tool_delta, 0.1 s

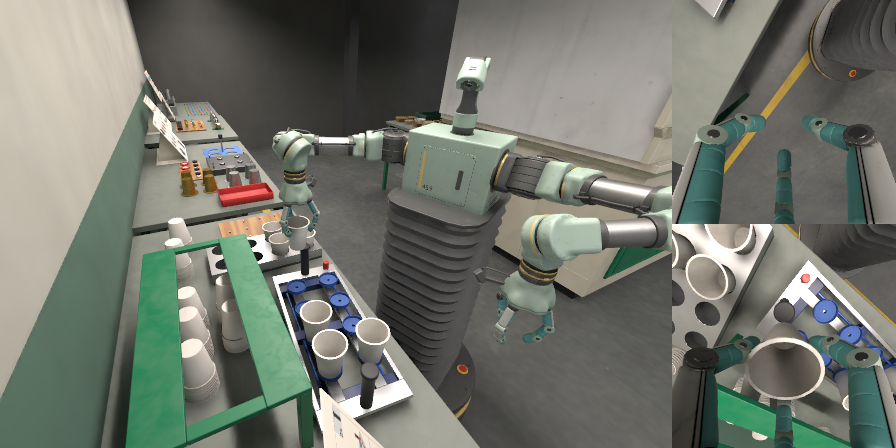R -108 469 807, -1 100 0, 51 1 -86, 62, tips 0 -38 146, 34 20 147, -34 20 147. L 386 515 461, 0 100 0, -5 0 100, 48, tips 0 32 146, 27 -16 147, -28 -16 147. Base. Camera 708, 1 49 87, 100 -2 0

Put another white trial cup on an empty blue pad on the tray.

R520572502500500492485t500502500i498498500m502499500 L500500500500500500500t500500500i499499500m500500500 B500500500
